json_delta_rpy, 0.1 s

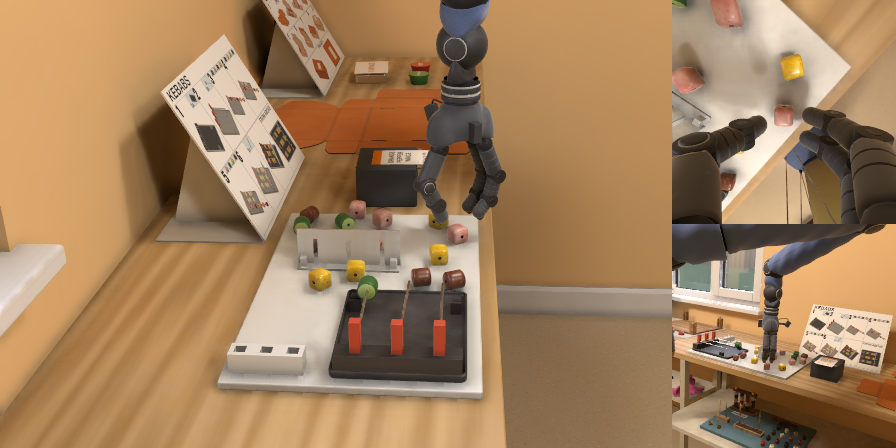R 576 -124 73, 1 1 -100, -62 -79 -1, 39, tips 0 -31 176, 15 30 178, -15 30 178. Base. Camera 147 1182 651, 41 -82 -40, -90 -43 -4

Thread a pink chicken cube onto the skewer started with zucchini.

{"arm": {"position": {"x": 0.6, "y": -0.1, "z": -9.1}, "rotation": {"roll": 0.0, "pitch": 0.0, "yaw": 0.3}, "grip": 0.23, "thumb": {"thumb_x": 0.0, "thumb_y": 1.6, "thumb_z": 0.0}, "index": {"index_x": 0.0, "index_y": -1.5, "index_z": 0.1}, "middle": {"middle_x": 0.0, "middle_y": -1.0, "middle_z": 0.0}}}
